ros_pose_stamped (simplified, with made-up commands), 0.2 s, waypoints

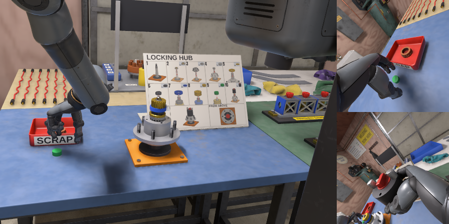R 349 -352 345, 41 88 -26, 91 -42 0, 77, tips 9 1 123, 28 93 125, 6 95 125, -17 95 121. L 584 274 64, 1 0 -100, -84 -55 -1, 58, tips 17 -9 124, 27 -84 125, 6 -84 125, -13 -40 66. Base. Camera -294 539 505, 76 -55 -36, -56 -83 8
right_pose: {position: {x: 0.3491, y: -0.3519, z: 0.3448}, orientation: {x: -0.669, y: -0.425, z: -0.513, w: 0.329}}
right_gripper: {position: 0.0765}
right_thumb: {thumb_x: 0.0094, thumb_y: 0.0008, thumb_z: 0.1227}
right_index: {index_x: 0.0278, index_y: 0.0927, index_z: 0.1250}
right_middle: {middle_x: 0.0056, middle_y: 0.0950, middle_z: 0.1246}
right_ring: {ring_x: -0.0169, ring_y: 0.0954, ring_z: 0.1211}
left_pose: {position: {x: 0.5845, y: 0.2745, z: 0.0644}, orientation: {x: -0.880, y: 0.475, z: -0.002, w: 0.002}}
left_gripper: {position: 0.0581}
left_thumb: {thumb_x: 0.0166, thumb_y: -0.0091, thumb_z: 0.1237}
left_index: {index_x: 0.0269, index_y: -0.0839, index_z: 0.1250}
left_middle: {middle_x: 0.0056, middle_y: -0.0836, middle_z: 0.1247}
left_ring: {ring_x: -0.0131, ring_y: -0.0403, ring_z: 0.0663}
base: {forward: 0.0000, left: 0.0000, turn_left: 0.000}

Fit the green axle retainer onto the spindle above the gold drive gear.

right_pose: {position: {x: 0.3481, y: -0.3516, z: 0.3470}, orientation: {x: -0.669, y: -0.426, z: -0.513, w: 0.328}}
right_gripper: {position: 0.0616}
right_thumb: {thumb_x: 0.0182, thumb_y: 0.0431, thumb_z: 0.1178}
right_index: {index_x: 0.0268, index_y: 0.0687, index_z: 0.1239}
right_middle: {middle_x: 0.0046, middle_y: 0.0820, middle_z: 0.1237}
right_ring: {ring_x: -0.0159, ring_y: 0.0888, ring_z: 0.1214}
left_pose: {position: {x: 0.5917, y: 0.2949, z: 0.0521}, orientation: {x: -0.886, y: 0.464, z: -0.001, w: 0.002}}
left_gripper: {position: 0.0582}
left_thumb: {thumb_x: 0.0168, thumb_y: -0.0098, thumb_z: 0.1237}
left_index: {index_x: 0.0271, index_y: -0.0842, index_z: 0.1249}
left_middle: {middle_x: 0.0056, middle_y: -0.0840, middle_z: 0.1247}
left_ring: {ring_x: -0.0132, ring_y: -0.0401, ring_z: 0.0661}
